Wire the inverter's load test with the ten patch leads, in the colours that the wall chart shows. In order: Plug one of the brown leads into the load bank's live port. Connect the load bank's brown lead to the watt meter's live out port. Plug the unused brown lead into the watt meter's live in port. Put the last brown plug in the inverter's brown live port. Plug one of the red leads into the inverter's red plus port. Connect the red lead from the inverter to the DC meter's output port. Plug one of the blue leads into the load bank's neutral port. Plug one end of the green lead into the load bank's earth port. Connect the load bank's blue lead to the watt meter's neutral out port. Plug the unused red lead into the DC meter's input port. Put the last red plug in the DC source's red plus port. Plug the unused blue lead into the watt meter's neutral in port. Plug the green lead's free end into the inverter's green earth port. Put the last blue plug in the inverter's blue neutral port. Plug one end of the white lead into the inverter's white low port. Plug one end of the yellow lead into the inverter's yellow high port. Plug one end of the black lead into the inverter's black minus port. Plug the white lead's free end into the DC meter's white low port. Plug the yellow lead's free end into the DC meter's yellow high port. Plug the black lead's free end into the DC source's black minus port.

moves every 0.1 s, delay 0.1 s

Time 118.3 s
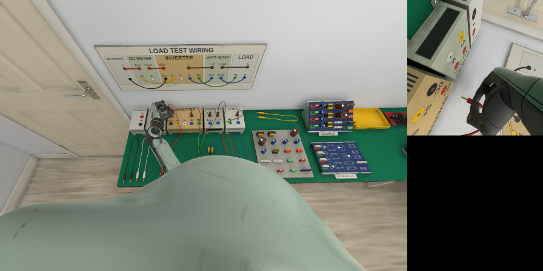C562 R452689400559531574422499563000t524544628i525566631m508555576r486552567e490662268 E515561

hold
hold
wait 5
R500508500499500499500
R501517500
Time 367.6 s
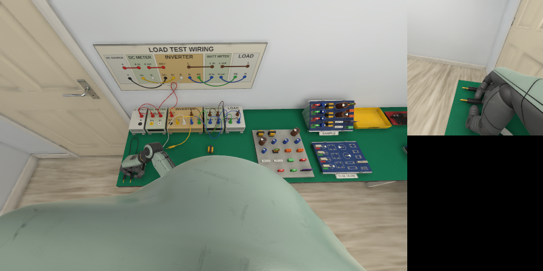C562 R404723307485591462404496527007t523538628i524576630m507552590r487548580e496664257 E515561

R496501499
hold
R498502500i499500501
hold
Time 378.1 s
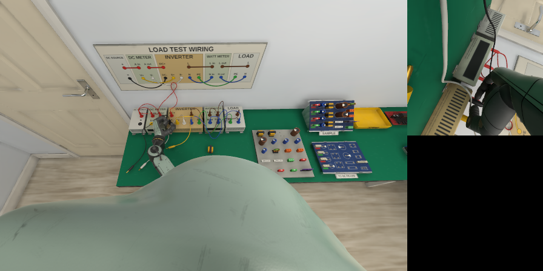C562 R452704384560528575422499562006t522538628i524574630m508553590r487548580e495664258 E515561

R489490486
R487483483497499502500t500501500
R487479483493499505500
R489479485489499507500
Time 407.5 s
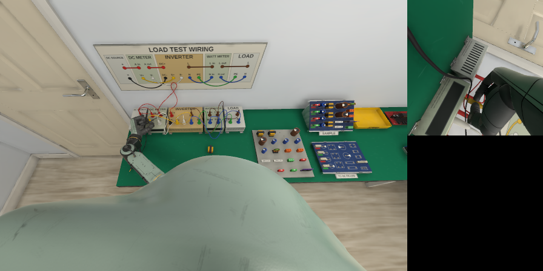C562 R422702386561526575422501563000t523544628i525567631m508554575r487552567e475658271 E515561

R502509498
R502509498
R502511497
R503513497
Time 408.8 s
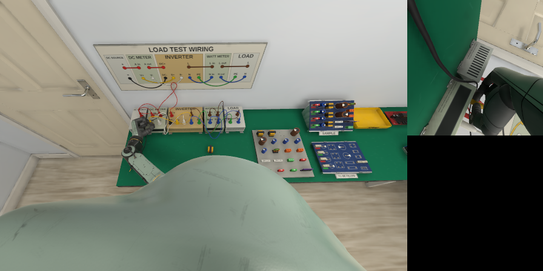C562 R422705385561526575422500563000t520545628i525567631m508553579r487551570e474657272 E515561

Rt502494500i499507499m500499510r500497508
Rt501493501i498507500m500500507r500499506
R500499500t500496501i499503500
Rt500499500
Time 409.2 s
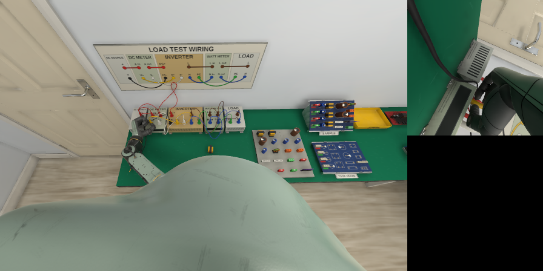C562 R422705385561526575422500563006t522538629i524575630m508552590r487548579e474657272 E515561

R500500499t500501500i500499500
R498500497
R496498495
R492493490
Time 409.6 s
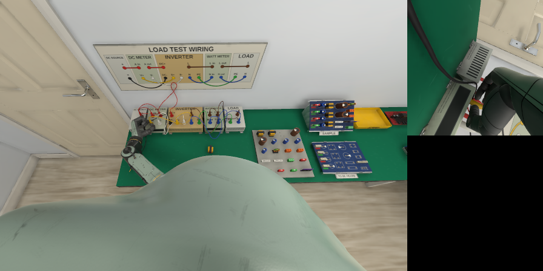C562 R421705384560526575422500563005t522539629i524574630m508552590r487549580e474658271 E515561

R489489486
R487483484497500502500
R488479483493500505500
R490479485489499507500
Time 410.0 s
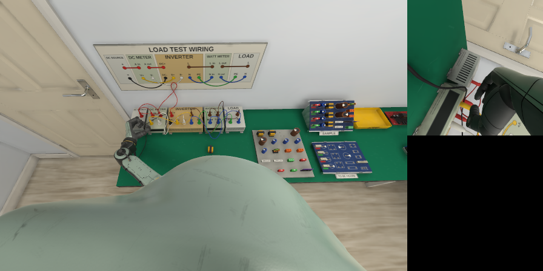C562 R416698377559532574422501562005t522539629i524574630m508552590r487549580e475659267 E515561

R492481488487499509500
R492482488486499510500
R492484487485498510500
R492485486485498510500
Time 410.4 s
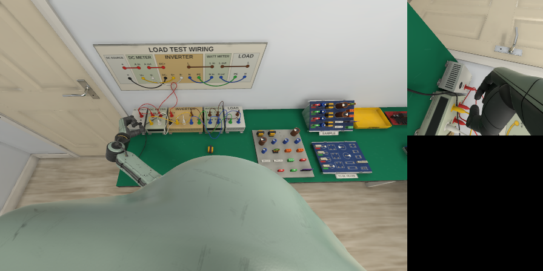C562 R412691371551556566420502560005t522539629i524574630m508552590r487549580e478660266 E515561

R492487484485499510500
R492490483485499510500
R492492482486499510500
R492495482485499510500
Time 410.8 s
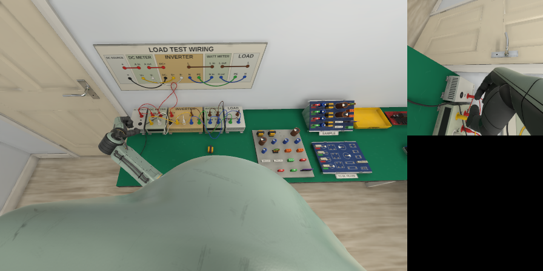C562 R407687362539576552418503557005t522539629i524574630m508552590r487549580e478660267 E515561

R492499481485498510500
R492502481485498510500
R493504481485499510500
R493505482485499510500
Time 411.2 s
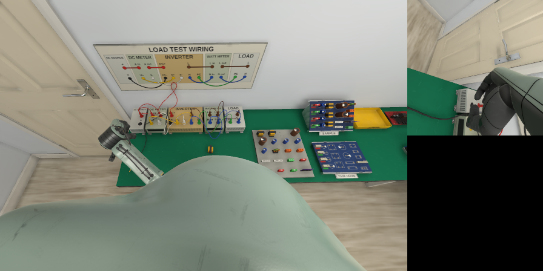C562 R403688353525591534416503554005t522539629i524574630m508552590r487549580e479660267 E515561

R493507482485499510500
R493509482485499510500
R493510482485498509500
R494511482485498510500
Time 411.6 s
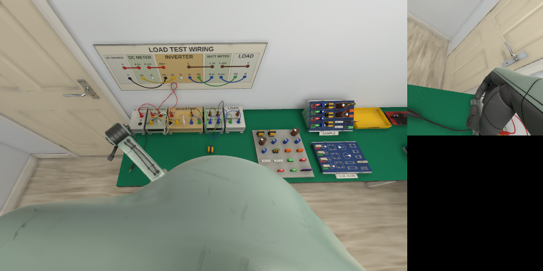C562 R399692343510599513414502551005t522539629i524574630m508552590r487549580e481660268 E515561

R494512483485498510500
R494512483485498510500
R494513484485499510500
R494515484485499510500
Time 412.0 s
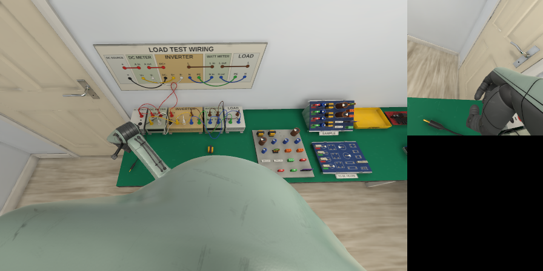C562 R395698334493599487412500548005t522539629i524574630m508552590r487549580e484661268 E515561

R494515485486498510500
R496514488487499509500
R497513491489499508500
R498511494492499506500
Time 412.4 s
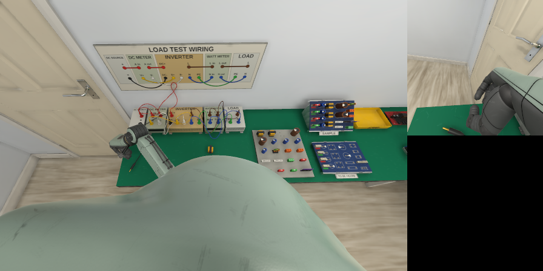C562 R393704328482594471412497547005t522539629i524574630m508552590r487549580e486661269 E515561

R499509496495500504500
R499505498497500502500
hold
hold
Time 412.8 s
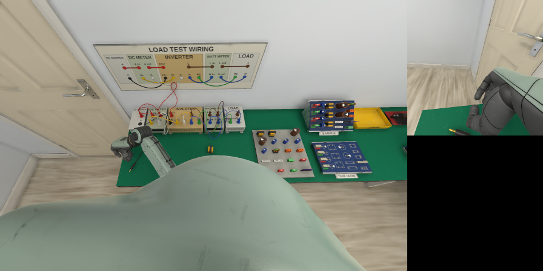C562 R392706327478591465412497546005t522539629i524574630m508552590r487549580e486661269 E515561

R508506495500499500500
R515513490500498500500
R518520488500497500500
R518523489501497500500
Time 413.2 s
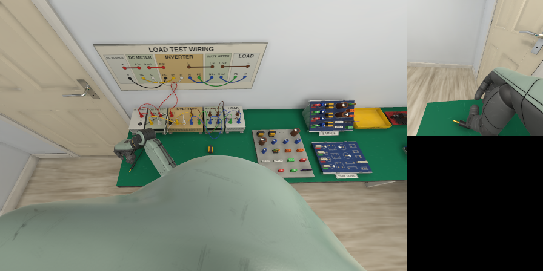C562 R398711323479591465410497544005t522539629i524574630m508552590r487549580e490663265 E515561

R513524492500497500500
R506521496
R502517499
R501513499
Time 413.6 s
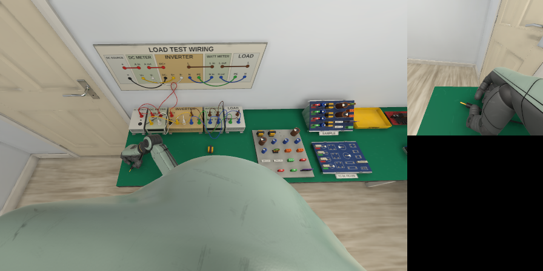C562 R401721321480591464409497541005t522539629i524574630m508552590r487549580e492663263 E515561

R500507500
R500505500
hold
hold
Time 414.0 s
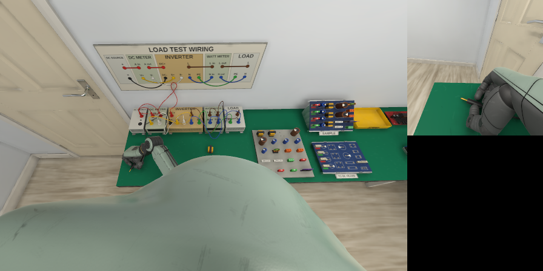C562 R401723321480591464409497542005t523539628i524574630m508552590r487549580e492663264 E515561

Ri500499500
Rt500504500i501495500
hold
Ri500495500
Rt499503500i500495500
Rt500501499i501497499m500500499
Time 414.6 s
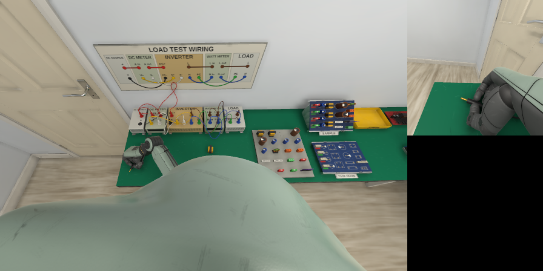C562 R401723321480591464409497542000t523542628i524569631m508552590r487549580e492663264 E515561

Rt501510494i502490493m500500497r500500497
Rt502518489i504483488m500499496r500500496
Rt502516491i503485491m500500496
Rt501512495i502488494m500500496r500500497
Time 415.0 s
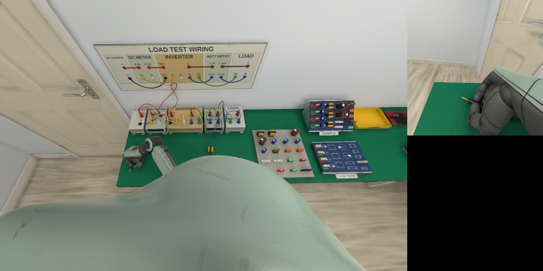C562 R401723321480591464409497542000t523544627i525567629m508552586r487549576e492663264 E515561

Rt501509497i502491496m500500496r500500497
Rm500500496r500500497
Rm500500496r500501497
Rt501510495i502489494m500500496r500501497
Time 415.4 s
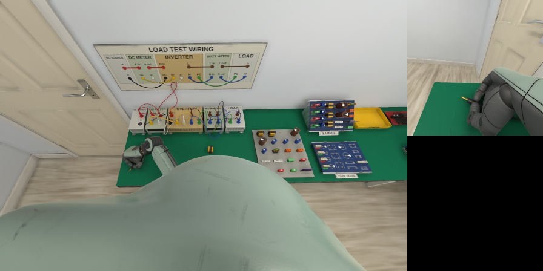C562 R401723321480591465409497542000t523544628i525567630m508552581r487549572e492663264 E515561

R500499500501500500500t501512494i502487493m500500496r500501497
R500493501502500499500t501514492i502485491m500501497r500501497
R500485502504500497500t501513493i502486492r500501497
R500481505507501495500t501509495i500491494m500501498
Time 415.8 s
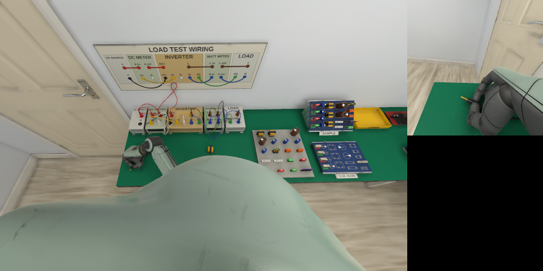C562 R402720322482593468409497542000t523544628i526567630m508553576r487550568e492663263 E515561

R499480508510502494500t501510495i501490494m500501499r500502499
R499478511513502492500t502512494i503488493
R500477513514502491500t502514492i503486491r500501500
R500476515515502490500t502516491i502484490
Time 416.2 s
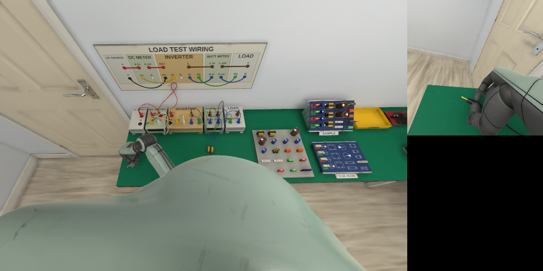C562 R402712326491598483410499544000t523544628i527567631m508554575r487552567e491663261 E515561

R499477516515502490500t502519489i501482488
R499477516515502490500t503521488i503481487
R499478517515502490500
R500480518515502491500
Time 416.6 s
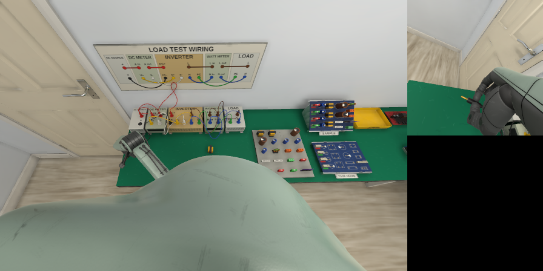C562 R402700336508599509412502548000t523544628i525567630m508554575r487552567e487663262 E515561

R500481519515502491500t503518489i504482488
R500482520515503490500t502514492i502486491m500501499r500500499
R499484521515503490500t502513493i503487492
R499486522515502490500t502515491i502485490
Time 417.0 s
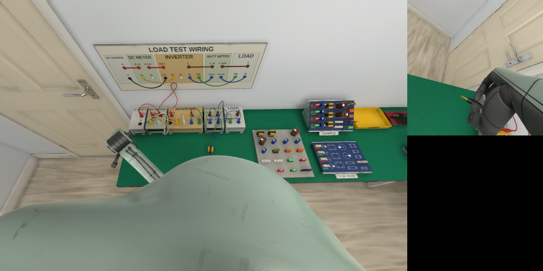C562 R403693344521594528414503551000t523544628i529567630m508555575r487552567e482661264 E515561

R500489523515502490500t503518489i497484489m500499501
R500491525516502490500t504520488i498482488r500500501
R500493525516502491500i504481487
R499495525515502491500
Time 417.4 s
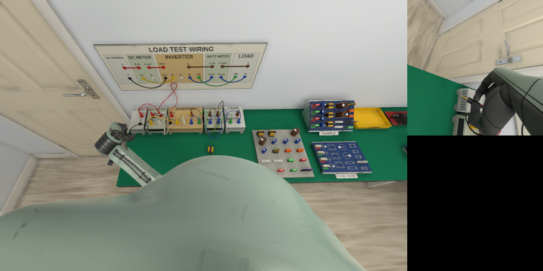C562 R404688356536580548417504555000t522544628i526567631m508554575r487552567e477660266 E515561

R500497526515502490500t504520488
R500500527516502490500
R499501527516502491500
R500501526515502491500
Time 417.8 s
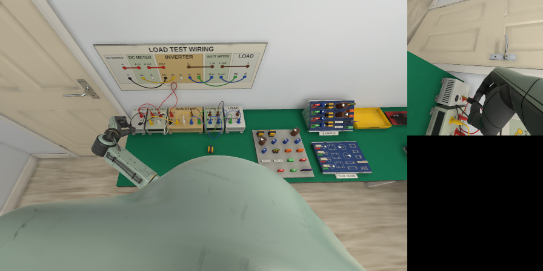C562 R404685370550558564420502560000t522544628i525567630m508554576r487552567e472657269 E515561

R500501527515502491500
R501501526514502491500
R501502524512502492500
R500508517509501495500
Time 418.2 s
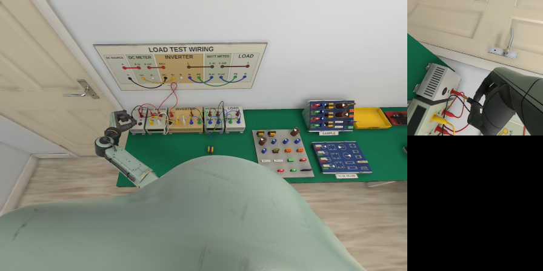C562 R405684382559536572422500563000t522544628i525567630m508554576r487552567e465654274 E515561

R500513509505500498500
R501509503
R501503501500499500500t504517491i504484490m500500499r500500499
Rt503513493i502488492m500501498r499500498
